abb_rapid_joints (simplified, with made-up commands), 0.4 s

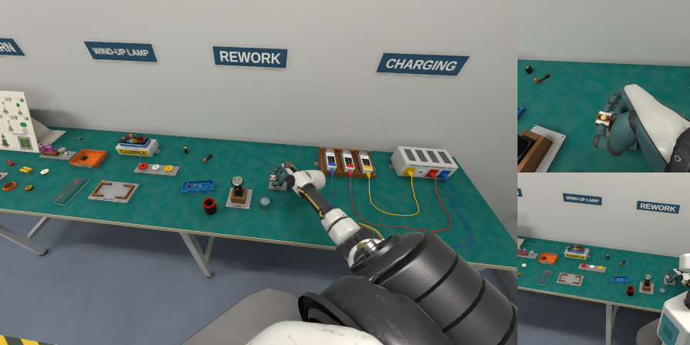R joints 8 31 71 52 -30 32, 531 -433 51, 44 53 -72, 77 -64 0, 11, tips 17 28 106, 18 65 108, 6 44 67, -10 40 60, -21 40 54. Torso joints 457. Base. Head -34 47. Camera 57 -50 758, 56 -37 -74, -55 -83 0
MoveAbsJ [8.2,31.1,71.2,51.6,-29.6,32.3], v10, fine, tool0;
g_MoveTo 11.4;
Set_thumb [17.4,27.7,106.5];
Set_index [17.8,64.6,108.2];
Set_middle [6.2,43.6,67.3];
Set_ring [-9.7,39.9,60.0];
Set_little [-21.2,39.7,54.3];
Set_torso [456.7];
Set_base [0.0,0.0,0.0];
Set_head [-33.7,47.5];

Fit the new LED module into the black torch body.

MoveAbsJ [2.3,26.9,91.9,31.0,-39.1,52.9], v300, fine, tool0;
g_MoveTo 0.0;
Set_thumb [17.4,32.2,104.7];
Set_index [18.8,58.1,105.6];
Set_middle [6.2,44.6,64.4];
Set_ring [-9.7,41.2,57.2];
Set_little [-21.3,40.9,51.9];
Set_base [-0.1,-0.3,0.0];
